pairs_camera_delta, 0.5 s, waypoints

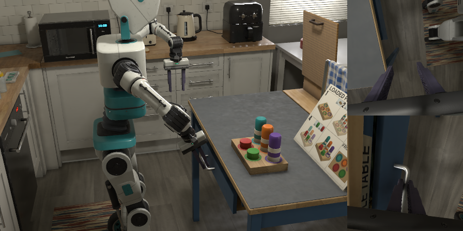R 149 235 1944, 43 78 44, -88 47 3, 12. L 17 -146 2233, 3 91 42, -98 10 -15, 60. Base. Camera 1776, -3 -91 -42

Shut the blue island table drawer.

R: position x=+1 y=+0 z=+0 rotation rx=+0.1 ry=+0.4 rz=+0.0 grip=+18 | L: position x=+0 y=+0 z=+0 | base forward=+0 left=+0 turn_left=+0.0
